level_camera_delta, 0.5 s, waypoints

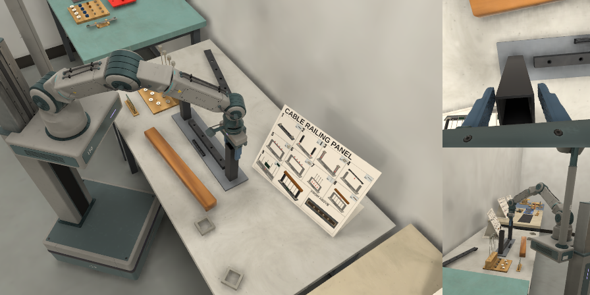R 41 1041 840, 0 100 0, -52 0 85, 58. Base. Camera 1220, 0 77 63, 100 0 0

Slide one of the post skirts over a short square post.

R500473499 B500500500
